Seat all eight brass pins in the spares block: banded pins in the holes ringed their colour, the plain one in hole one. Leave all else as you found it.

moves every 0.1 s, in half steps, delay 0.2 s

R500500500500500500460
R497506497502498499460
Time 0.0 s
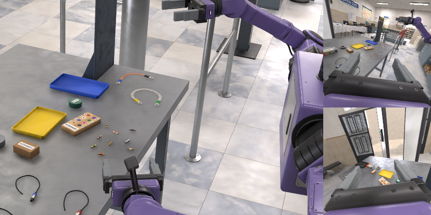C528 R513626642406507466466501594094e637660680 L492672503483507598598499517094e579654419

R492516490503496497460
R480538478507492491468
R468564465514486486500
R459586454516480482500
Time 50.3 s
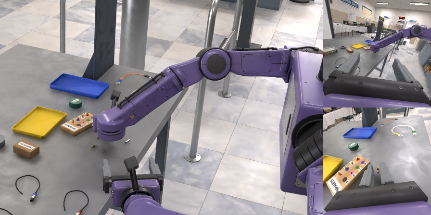C528 R472718624489547588599500513022e546650602 L492672503483507598598499517094e579654419

hold
hold
R500502500500500500497
R500502500500500500496
hold
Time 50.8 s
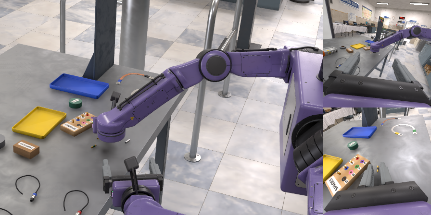C528 R472718624489547588599500513020e546650602 L493672503483507598598499517094e579654419

R500502500500500500497
hold
R498502501500500500497
hold
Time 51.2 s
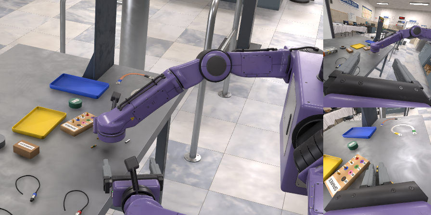C528 R472718624489547588599500513015e546651601 L493672503483507598598499517094e579654419

R498502501498500501497
hold
R498502501500500500497
hold
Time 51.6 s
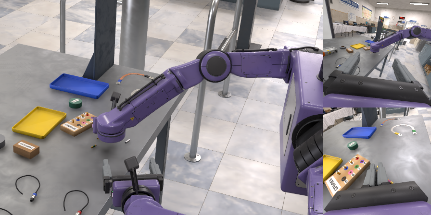C528 R472718624489547588599500513010e546651601 L493672503483507598598499517094e579654419

hold
hold
hold
R500486500
R500470500498496496500
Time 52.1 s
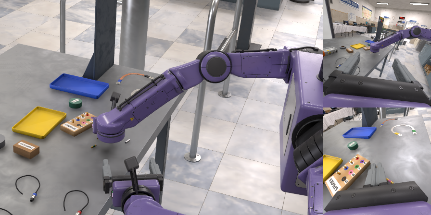C528 R472718624489546588599500512005e546651601 L493672503483507598598499517094e579654419

R496444500497488482500
R492432497495478463500
R484436494494460440500
R479454491492444423500
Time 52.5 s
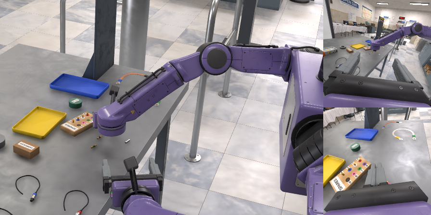C528 R471712624488548587598493517005e546646603 L492672503483507598598499517094e579654419

R476478490492432412500
R476492488495426409500
R476500488495420409500
R478500488496414413500
